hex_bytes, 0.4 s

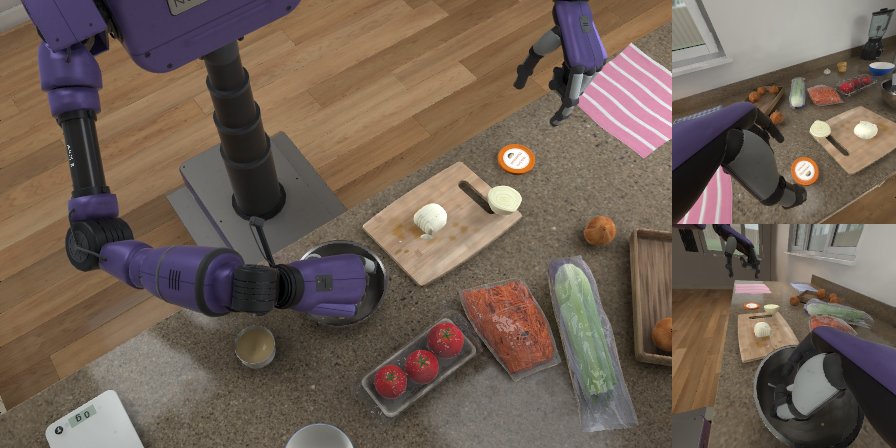R -72 1430 760, 1 88 48, 100 -1 0, 9, tips 29 56 196, 30 107 198, 11 76 130, -17 70 116, -37 68 104. L 436 1311 1163, -37 91 -20, -47 0 88, 78, tips 27 -10 218, 26 -153 219, 11 -76 130, -17 -70 116, -37 -69 104. Camera 2400, -5 85 53, 100 6 0

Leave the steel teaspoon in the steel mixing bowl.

9007EC57C8188247EEF2580080080080080080080080080080080080080080080080080080080080080088F800800800800800800800800800800800800800800800
